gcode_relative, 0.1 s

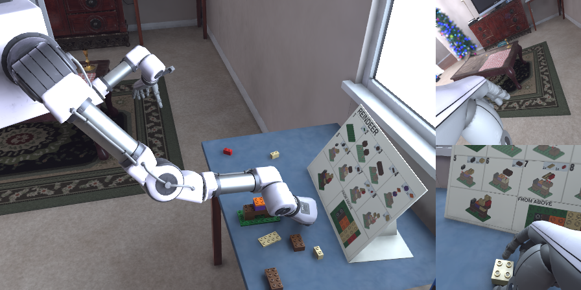R 593 -480 762, 24 45 -86, 83 -56 -7, 28, tips 15 15 124, 23 71 126, 5 43 74, -11 40 66, -27 37 60. L 520 273 865, 13 1 -99, 4 -100 0, 96, tips 15 12 123, 26 -105 124, 5 -106 125, -16 -106 122, -40 -102 103. Base. Camera -128 -1023 1664, 49 64 -59, 79 -61 -2

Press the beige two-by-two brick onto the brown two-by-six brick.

T1 G91 G1 X0.0 Y0.0 Z0.0 A0.0 B0.0 C0.0 S21.8
T1 M100 (thumb) -0.5 2.3 0.0
T1 M100 (index) -1.1 -1.5 0.0
